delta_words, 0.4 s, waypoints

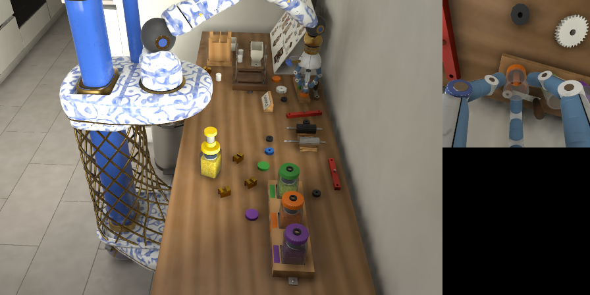R 350 879 1474, 0 100 0, 23 0 97, 32, tips 0 -25 147, 21 12 147, -20 11 147. Base. Camera 943, 1 63 77, 100 -1 0

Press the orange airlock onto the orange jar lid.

R up 17 near 1 tipaway 0 close 16t500503499i495497498m505497498 B500500500
